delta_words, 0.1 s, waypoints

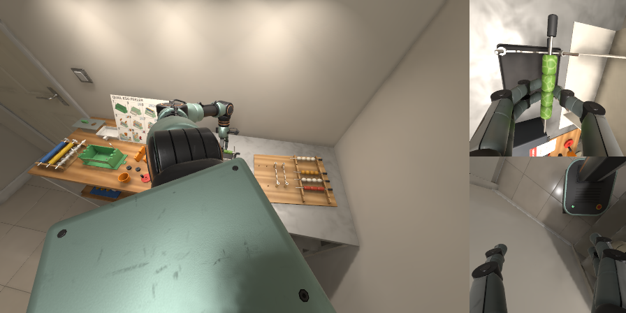R 271 685 -258, 2 99 -12, -47 12 88, 126, tips 0 -75 146, 12 74 147, -12 74 147. L -67 688 573, -6 93 -37, -16 -38 -91, 15, tips 0 16 146, 12 -16 147, -12 -17 146. Base. Head 66 52. Camera 1659, 0 79 61, 100 0 0

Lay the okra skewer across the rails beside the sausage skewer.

R right 0 tipaway 0 L left 12 down 49 away 2 tipaway 0 close 14t500488496i500509497m500508497 B500500500 E499500
